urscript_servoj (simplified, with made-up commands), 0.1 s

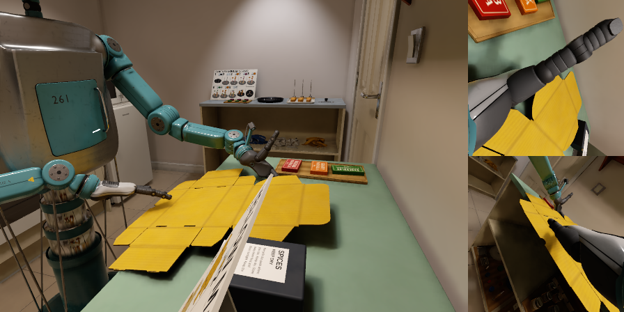R joints -2 31 -51 121 -16 -42 35, 320 -46 766, 25 17 -95, 79 54 31, 27, tips 55 104 74, 26 141 100, 4 151 105. L joints 39 7 -8 50 79 -41 52, 665 117 855, 35 -93 8, -68 -19 71, 86, tips 123 -3 32, 21 -104 125, 4 -104 125. Torso joints 313. Base. Camera 787 -606 1162, -28 90 -32, 96 29 -3
right: servoj([-0.0341, 0.5422, -0.8871, 2.1148, -0.2839, -0.7301, 0.6081])
right: rq_move(184)
right: set_thumb([0.055, 0.104, 0.074])
right: set_index([0.026, 0.141, 0.100])
right: set_middle([0.004, 0.151, 0.105])
left: servoj([0.6812, 0.1295, -0.1426, 0.8644, 1.3806, -0.7227, 0.9028])
left: rq_move(27)
left: set_thumb([0.123, -0.003, 0.032])
left: set_index([0.021, -0.104, 0.125])
left: set_middle([0.004, -0.104, 0.125])
set_torso([0.313])
set_base([0.000, 0.000, 0.0000])

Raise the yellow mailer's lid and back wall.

right: servoj([0.1605, 0.5227, -0.8874, 2.0154, -0.0947, -0.7447, 0.5569])
right: rq_move(185)
right: set_index([0.027, 0.144, 0.097])
right: set_middle([0.005, 0.153, 0.103])
left: servoj([0.6786, 0.1310, -0.1434, 0.8699, 1.3779, -0.7216, 0.9076])
left: set_thumb([0.122, -0.001, 0.031])
